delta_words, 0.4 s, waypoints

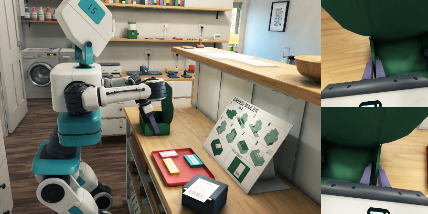R -5 569 1416, 36 93 10, 20 3 -98, 22. L -46 569 1621, 38 92 7, 19 0 -98, 9. Base. Camera 1400, 1 29 96, 100 -3 0

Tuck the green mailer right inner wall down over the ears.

R right 2 down 9 near 3 tipnear 1 close 21 L down 2 away 2 tipaway 0 close 9 B500500500
